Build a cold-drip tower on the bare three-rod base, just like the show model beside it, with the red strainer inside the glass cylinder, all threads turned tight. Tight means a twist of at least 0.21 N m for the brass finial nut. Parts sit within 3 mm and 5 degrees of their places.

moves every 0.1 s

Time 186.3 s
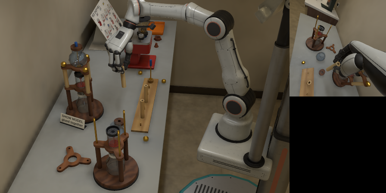C536 R470725617502600500433501426011t521550676i534580678m509583678r485560580l469559572e575657591

R485481451499497500500
R486481452499497500500
R486483452499497500500
R486483451499498501500
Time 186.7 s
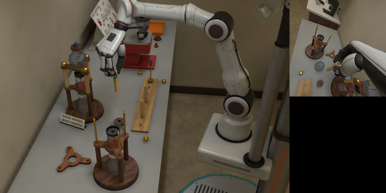C536 R464717595503600500437502423011t521550676i534580678m509583678r485560580l469559572e574656585

R486484450499498501500
R486484450
R486486450499498501500
R486486451
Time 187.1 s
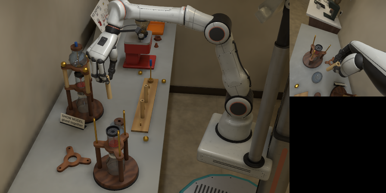C536 R458711573503600500439502421011t521550676i534580678m509583678r485560580l469559572e572656580

R487487450499499502500
R487487450499499502500
R487487450
R487488452500499502500
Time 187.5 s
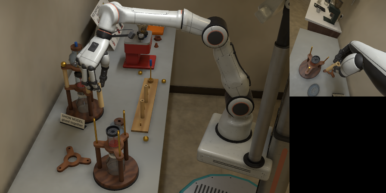C536 R452706551502600500440501420011t521550676i534580678m509583678r485560580l469559572e567658575

R488490455
R490493461
R493499475
R497503488
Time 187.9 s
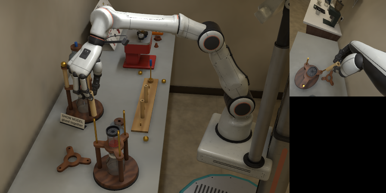C536 R447703534502600501441501420011t521550676i534580678m509583678r485560580l469559572e562660570

R500503497499500502500
hold
hold
hold
